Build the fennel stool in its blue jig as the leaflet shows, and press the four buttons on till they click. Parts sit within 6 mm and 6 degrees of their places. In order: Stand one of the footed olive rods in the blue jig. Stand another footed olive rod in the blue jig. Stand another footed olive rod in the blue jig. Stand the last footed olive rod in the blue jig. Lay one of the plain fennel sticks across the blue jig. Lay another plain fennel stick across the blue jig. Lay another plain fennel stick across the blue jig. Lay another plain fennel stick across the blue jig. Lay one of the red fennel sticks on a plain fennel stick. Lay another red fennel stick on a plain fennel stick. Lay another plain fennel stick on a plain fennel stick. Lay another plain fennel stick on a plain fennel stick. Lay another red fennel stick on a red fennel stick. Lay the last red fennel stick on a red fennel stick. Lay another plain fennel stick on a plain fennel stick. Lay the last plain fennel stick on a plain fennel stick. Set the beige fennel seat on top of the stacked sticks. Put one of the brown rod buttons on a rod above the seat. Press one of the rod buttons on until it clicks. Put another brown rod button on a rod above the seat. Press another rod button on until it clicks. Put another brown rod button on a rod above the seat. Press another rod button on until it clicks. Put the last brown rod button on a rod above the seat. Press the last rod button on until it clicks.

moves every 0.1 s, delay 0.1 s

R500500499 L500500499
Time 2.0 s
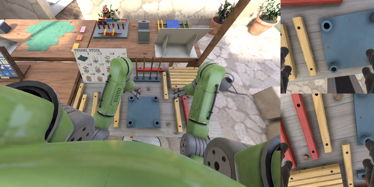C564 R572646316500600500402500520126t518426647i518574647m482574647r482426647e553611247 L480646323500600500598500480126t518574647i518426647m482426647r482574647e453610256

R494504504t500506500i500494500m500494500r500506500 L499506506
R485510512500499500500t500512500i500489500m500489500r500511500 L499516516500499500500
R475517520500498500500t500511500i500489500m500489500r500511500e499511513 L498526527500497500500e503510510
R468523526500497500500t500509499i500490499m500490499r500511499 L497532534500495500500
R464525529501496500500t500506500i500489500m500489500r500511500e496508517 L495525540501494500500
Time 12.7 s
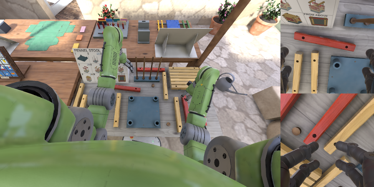C564 R587666327499600501428500431027t519478646i518522646m482522647r482478646e558620257 L467642369500600500600500505126t518574647i518426647m482426647r482574647e458602295

R543480468499478499500
R542479467499478499500
R542479467499479499500
R542479467499480499500e511488498
R543479467499481499500e514493501
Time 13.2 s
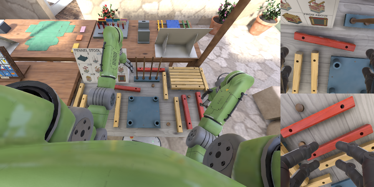C564 R609655311500600501459501409027t519478646i518522646m482522647r482478646e562611252 L467642369500600500600500505126t518574647i518426647m482426647r482574647e458602295

R543479468499483500500e517493502
R542479468499485500500e519491502 L500499499
R539481470499488499500e518490501
R532484475500493499500e517492501
R522488481e514495501
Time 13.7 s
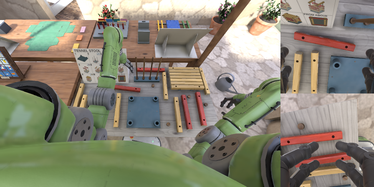C564 R630645295500600500485500401027t519478646i518522646m482522647r482478646e570608252 L467643369500600500600500505126t518574647i518426647m482426647r482574647e458602295

R511494490e508498501
Re503499501
R499499499
hold
R499498499 L499499499
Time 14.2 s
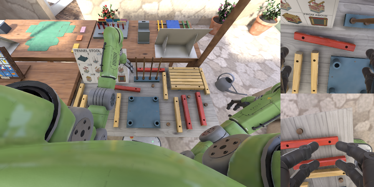C564 R634643292500600501486501401027t519478646i518522646m482522647r482478646e573606252 L467643369500600500600500505126t518574647i518426647m482426647r482574647e458602295

R499494499 L499494499e500493500
R499487499 L499487499e500485500
R499479499e501479501 L499479499e500478500
R499473499e501473501 L499474498e500474500
R499469499e501470501 L500470499e500472501
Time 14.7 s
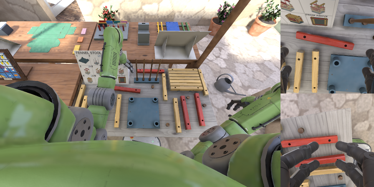C564 R634643292500600500486500401027t519478646i518522646m482522647r482478646e573608252 L467643369500600500600500505126t518574647i518426647m482426647r482574647e458603295

R499469499e501470501 L500469499e500472502
R499473499e501474501 L499472499e500474501
R499476499e501476501 L499475499e500476501
R499480499e501480501 L499480499e500479501
R499486499e501485501 L499486499e500484500
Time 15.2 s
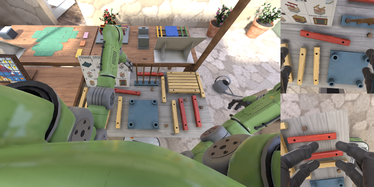C564 R634641292500600500486500401027t519478646i518522646m482522647r482478646e573604252 L467641368500600500600500505126t518574647i518426647m482426647r482574647e458600295

hold
hold
hold
hold
hold
B499502500
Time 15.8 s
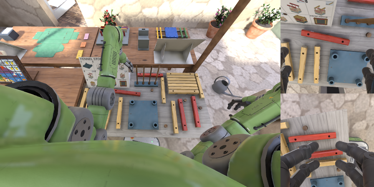C564 R634642292500600500486500401027t519478646i518522646m482522647r482478646e573605252 L467641368500600500600500505126t518574647i518426647m482426647r482574647e458600295

B497511500
B493526500
B489540500
B487548501
R491494499 B486548501
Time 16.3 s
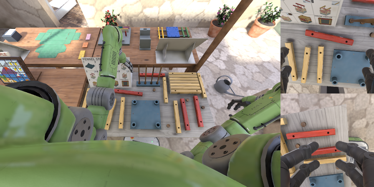C564 R632643292499600500486500401027t519478646i518522646m482522647r482478646e568604251 L465641368499600500600501505126t518574647i518426647m482426647r482574647e454600294

B488542501
B492529500
B497513500
hold
hold
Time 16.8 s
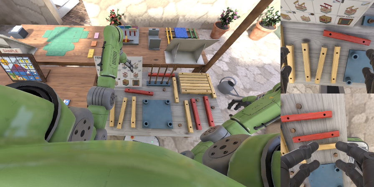C564 R637641292501600501486501401027t519478646i518522646m482522647r482478646e579605252 L470642369501600500600499505126t518574647i518426647m482426647r482574647e463600295

hold
hold
hold
hold
hold
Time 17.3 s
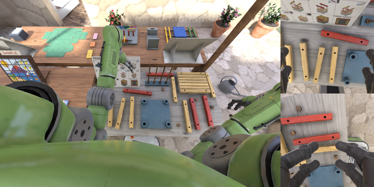C564 R634642292500600501486501401027t519478646i518522646m482522647r482478646e572605252 L466641368500600500600500505126t518574647i518426647m482426647r482574647e457600295

hold
hold
hold
L511499503500495500500t500494500i500506500m500506500r500494500
L522499508500489500500t500489500i500511500m500511500r500489500
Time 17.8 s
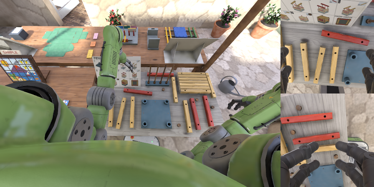C564 R634642292500600500486500401027t519478646i518522646m482522647r482478646e573605252 L467641368500600500600500505126t518574647i518426647m482426647r482574647e458600295

L532498514500482500500t500489500i500512500m500512500r500488500
L538498517501478500500t500491500i500511500m500511500r500489500e517496521
L540498517501475500500t500494500i500511500m500511500r500489500
L539499515501475500500t500495500i500511500m500511500r500489500
L537500514501475499500t500495500i500511500m500511500r500489500
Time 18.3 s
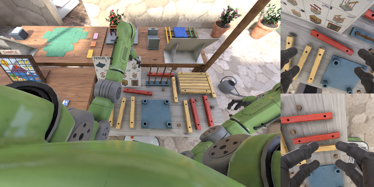C564 R634642292500600500486500401027t519478646i518522646m482522647r482478646e573605252 L484641376499600499593501537100t518559647i518443647m482443647r482557647e466599304

L535501515501475499500t500493500i500511500m500511500r500489500
L534501516501474499500t500492500i500511500m500511500r500489500
L535501517501474499500t500491500i500512500m500512500r500489500
L537501518501475499500t500491500i500512500m500512500r500488500
L538501519501477500500t500491500i500512500m500512500r500488500
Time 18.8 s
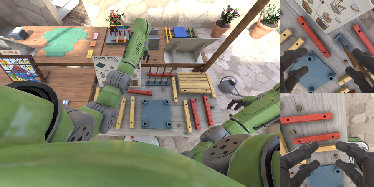C564 R634642292500600501486501401027t519478646i518522646m482522647r482478646e573605252 L503642384500600499567501574072t518548647i518460647m482460647r482540647e476598315

L531504515501482500500t500492500i500512500m500512500r500488500
L521505510502488499500t500490500i500511500m500511500r500489500
L509504504t500488500i500506500m500506500r500494500
Lt500488500i500504500m500504500r500496500
Lt500497499i500503499m500503499r500497499
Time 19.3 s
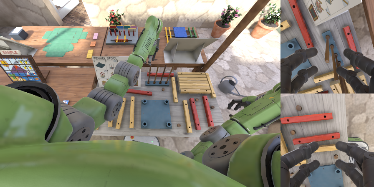C564 R634642291500600500486500401027t519478646i518522646m482522647r482478646e572605251 L517644391499600499544501590041t518533647i518476647m482476647r482524647e484594322

Lt500492498i500514496m500514496r500486496
Lt500497500i500501500m500501500r500499500
Lt500496501i500497501m500497501
Lt500498501
L497500499
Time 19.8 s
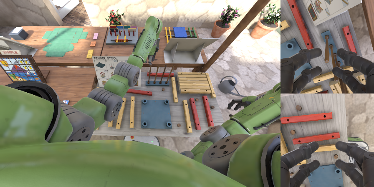C564 R634642292500600501486501401027t519478646i518522646m482522647r482478646e573605251 L517644391500600500544500590026t518524647i518481646m482481646r482519646e485595322

hold
L497499499
hold
hold
L498513499500499500500
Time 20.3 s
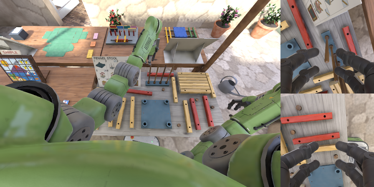C564 R634642292500600501486501401027t519478646i518522646m482522647r482478646e573605251 L517644392500600500544500590027t518522647i518478647m482478647r482521647e484595322

L497526499
L497538499
L498540499
L499535498
L499524499
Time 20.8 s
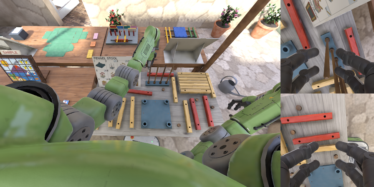C564 R634642292500600501486501401027t519478646i518522646m482522647r482478646e573605251 L516659392500600500543500590028t518522647i518478647m482478647r482522647e484600322

L499511499
hold
hold
L498499499
hold
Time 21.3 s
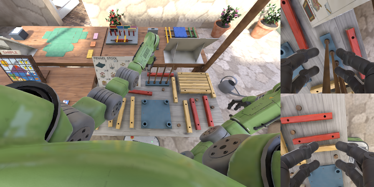C564 R634642292500600501486501401027t519478646i518522646m482522647r482478646e573605251 L517665392500600500543500590028t518522647i518478647m482478647r482522647e484602321

Lm500513498r500487498
Lm500517494r500483494
Lm500517493r500483493
Lm500517492r500483492
L499499498m500516492r500484492
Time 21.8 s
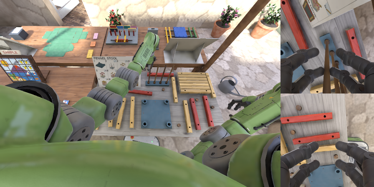C564 R634642292500600500486500401027t519478646i518522646m482522647r482478646e573605251 L516665392500600500543500590028t518522647i518478647m482489644r482511644e484602321

Lm500516492r500484492
hold
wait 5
L498498498
hold
hold
